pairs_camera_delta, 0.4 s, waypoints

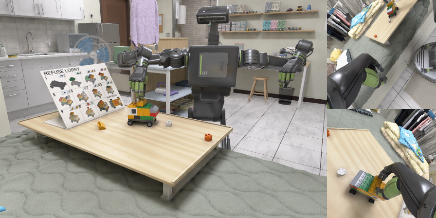R -106 -65 1149, 0 95 30, -21 29 -93, 28, tips 15 26 124, 23 69 125, 6 69 125, -10 40 66, -22 39 60. L 626 -120 1222, 1 95 30, 84 -17 52, 8, tips 15 -31 125, 15 -63 125, 6 -44 75, -10 -40 66, -22 -39 59. Base. Camera 529, 0 -96 -29

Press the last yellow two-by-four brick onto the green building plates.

R: position x=-1 y=+10 z=+3 rotation rx=-0.1 ry=+0.0 rz=+0.0 grip=+1 thumb thumb_x=+0 thumb_y=+0 thumb_z=+0 index index_x=+0 index_y=+0 index_z=+1 middle middle_x=+0 middle_y=-1 middle_z=+0 ring ring_x=+0 ring_y=+0 ring_z=-1 little little_x=+0 little_y=+0 little_z=+0 | L: position x=+0 y=+0 z=+0 grip=-1 thumb thumb_x=+0 thumb_y=+0 thumb_z=+0 index index_x=+0 index_y=+1 index_z=+0 middle middle_x=+0 middle_y=+0 middle_z=+0 ring ring_x=+0 ring_y=+0 ring_z=+0 little little_x=+0 little_y=+0 little_z=-1
